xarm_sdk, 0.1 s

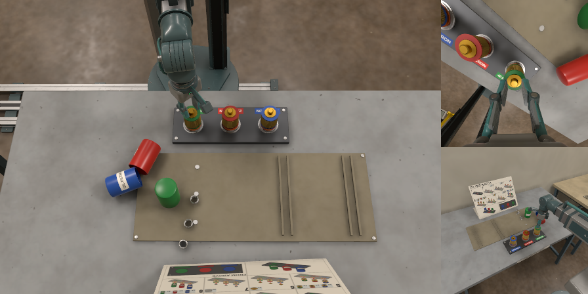R 560 63 111, 2 4 -100, 64 -77 -2, 27. Base. Camera 1167 167 1167, -42 -2 -91, 0 100 -2
arm.set_servo_cartesian([560.1, 63.5, 111.3, -178.9, -2.6, 39.9])
arm.set_gripper_position(243)
base.move(0.0, 0.0, 0.0)

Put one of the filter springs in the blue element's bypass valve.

arm.set_servo_cartesian([581.5, 64.4, 148.3, -178.9, -2.6, 39.9])
arm.set_gripper_position(326)
